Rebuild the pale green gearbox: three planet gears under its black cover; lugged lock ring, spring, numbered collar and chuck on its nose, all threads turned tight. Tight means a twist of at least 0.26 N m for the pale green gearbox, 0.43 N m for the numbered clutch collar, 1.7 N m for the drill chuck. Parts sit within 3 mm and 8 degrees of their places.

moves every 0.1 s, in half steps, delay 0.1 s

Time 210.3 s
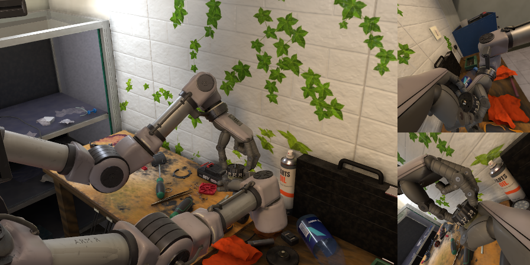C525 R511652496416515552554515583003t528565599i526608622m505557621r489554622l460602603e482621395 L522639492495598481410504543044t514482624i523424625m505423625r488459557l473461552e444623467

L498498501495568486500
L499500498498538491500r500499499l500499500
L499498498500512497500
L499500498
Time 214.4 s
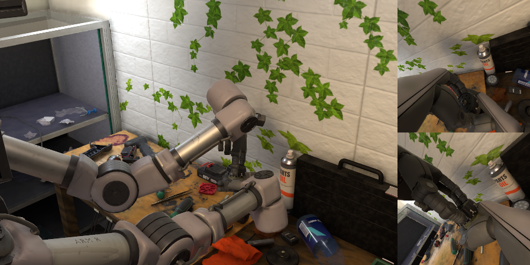C525 R511652495416515552554515583003t528565599i526608622m505557621r489554622l460602603e482621395 L523639492496598480468480407044t515483624i523424626m505423625r489460564l473462558e453621442

L498498501496608477500l500500498
L498500501496610477500i498524494r500500497l500500498
L498500501496608480500t504458484r500499497l500500498
L500498500495594483500
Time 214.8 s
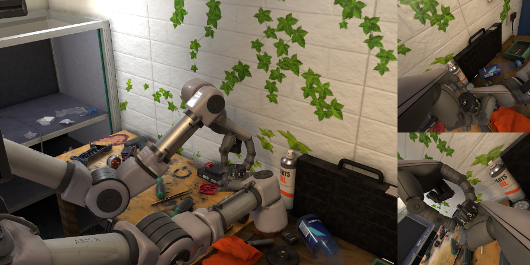C525 R511652496416516552554515583003t528565599i526608622m505557621r489554622l460602603e482621395 L523639492496598481408489461044t516482624i523424625m505424625r489460560l473462555e446629451

L500498500495574486500r500499497l500499498
L499498498496542490500
Lt494459485i498526493m500521493r500499498l500499498
Lt492459485r500499499
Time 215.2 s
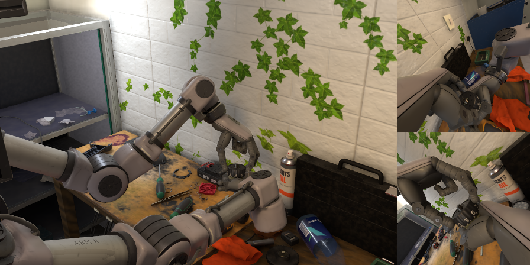C525 R511652496417516554556514582003t528564599i526608622m505556621r489554622l460602603e481622395 L523639493497598481401499511043t524481624i523423626m505425625r488458557l473461552e444627462

hold
L499498498497508500500t491459484i498526493r500499500l500499499
L499498498499518498500
L499498498497528497500t490459484i498526493
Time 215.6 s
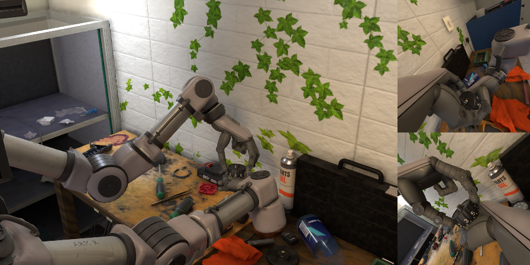C525 R511652496418516554557514581002t528564600i526608622m505556621r489554622l460602603e480623395 L523639493497598481401500512043t523481624i523423626m505425625r488457556l472461551e443627463

L499498498497528497500
L499498498497524497500
L499498498497518497500t488459484i498526493
hold
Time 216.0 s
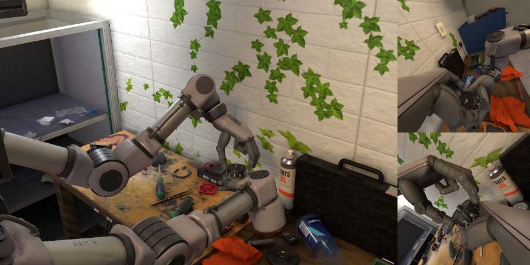C525 R511652497418517555557514581002t528564600i526608622m505554621r489554622l460602603e480623395 L523639493497598481403502526043t523481624i523422626m505425625r488457556l472460551e444625466

L497498500
Lt487459484i499526493
hold
L499498498498504501500t486459484i499526493
L499498498500498503500
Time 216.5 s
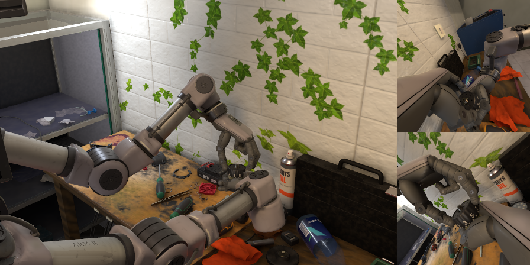C525 R512652497419517555558514580002t528564600i526608622m505554621r489554622l460602603e480623395 L523639493497598481404502527043t521481624i523422626m505424625r488457556l472460551e444624466

L499498498500494503500
L499498498500492503500
L497498500500492503500
L498498501498496501500
